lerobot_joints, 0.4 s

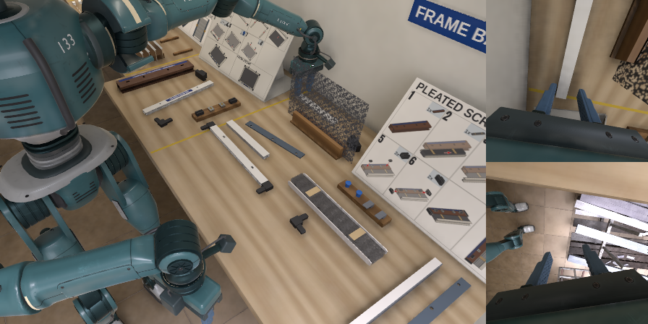R joints 65 12 -67 73 -120 98 -41, 524 -44 938, 1 0 -100, 100 9 1, 58. L joints 80 92 -113 51 -67 65 -62, 234 752 897, -1 0 -100, -27 -96 0, 40. Torso joints 459. Base. Camera 764 -184 1577, -47 54 -70, 75 66 1
{"right_j1.pos": 65.1, "right_j2.pos": 11.6, "right_j3.pos": -66.7, "right_j4.pos": 72.7, "right_j5.pos": -119.5, "right_j6.pos": 98.2, "right_j7.pos": -41.2, "right_grip.pos": 53, "left_j1.pos": 79.9, "left_j2.pos": 91.6, "left_j3.pos": -113.2, "left_j4.pos": 50.5, "left_j5.pos": -67.5, "left_j6.pos": 65.1, "left_j7.pos": -61.8, "left_grip.pos": 37, "t1.pos": 458.8, "forward.pos": 0.0, "left.pos": 0.0, "turn_left.pos": 0.0}

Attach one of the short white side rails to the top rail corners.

{"right_j1.pos": 65.1, "right_j2.pos": 11.6, "right_j3.pos": -66.7, "right_j4.pos": 72.7, "right_j5.pos": -119.5, "right_j6.pos": 98.2, "right_j7.pos": -41.2, "right_grip.pos": 53, "left_j1.pos": 77.7, "left_j2.pos": 89.5, "left_j3.pos": -115.2, "left_j4.pos": 47.2, "left_j5.pos": -63.0, "left_j6.pos": 63.4, "left_j7.pos": -64.8, "left_grip.pos": 37, "t1.pos": 458.8, "forward.pos": 0.1, "left.pos": 0.0, "turn_left.pos": 0.0}
